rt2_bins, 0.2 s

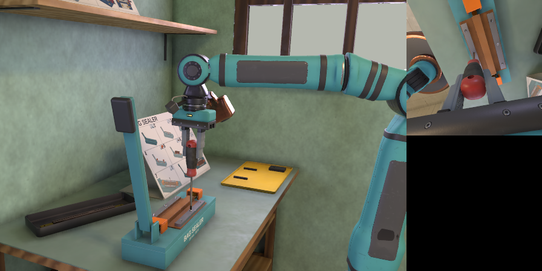R 462 231 1042, 1 0 -100, 98 20 1, 31. Camera -184 1004 1305, 61 -77 -21, -78 -63 3

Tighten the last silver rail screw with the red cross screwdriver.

0 127 128 128 128 128 43 205
